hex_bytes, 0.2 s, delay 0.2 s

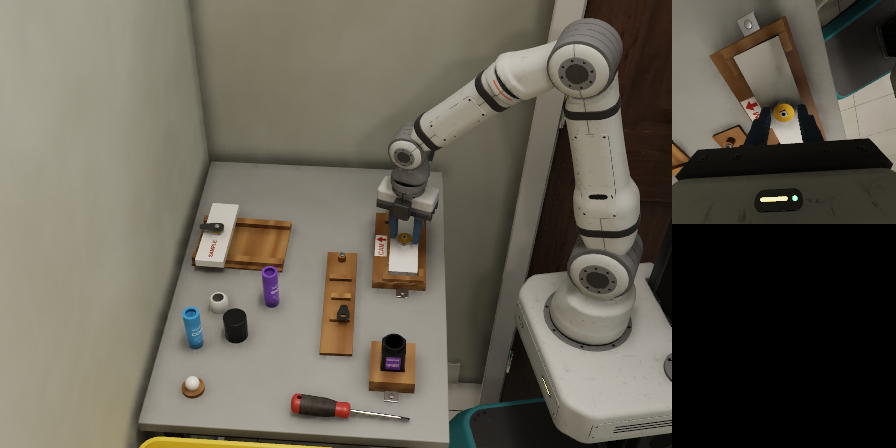R 139 1206 1260, 0 100 0, 93 0 -37, 36. Camera 1262, 0 68 73, 100 0 0

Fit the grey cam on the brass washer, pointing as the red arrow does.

7EF7F9781800800800B0A
